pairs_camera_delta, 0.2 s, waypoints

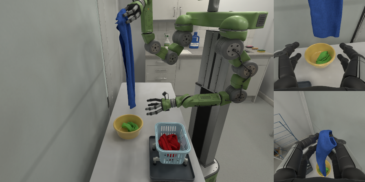R -64 -397 871, -48 73 -49, -82 -18 54, 0, tips 19 -5 147, 18 9 147, -18 8 148, -18 -7 148. L 80 109 1086, -96 17 20, 13 -37 92, 110, tips 19 63 146, 18 -63 146, -18 -63 147, -18 63 146. Base. Camera 821, -2 -89 -45

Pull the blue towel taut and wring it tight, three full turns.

R: position x=+0 y=+0 z=+0 thumb thumb_x=-1 thumb_y=+39 thumb_z=-31 index index_x=+0 index_y=-51 index_z=-45 middle middle_x=+0 middle_y=-54 middle_z=-51 ring ring_x=+0 ring_y=+53 ring_z=-51 | L: position x=+0 y=+0 z=+0 grip=+1 thumb thumb_x=+0 thumb_y=+1 thumb_z=+0 index index_x=+0 index_y=+0 index_z=+0 middle middle_x=+0 middle_y=-1 middle_z=+0 ring ring_x=+0 ring_y=+0 ring_z=+0 | base forward=+0 left=+0 turn_left=+0.0
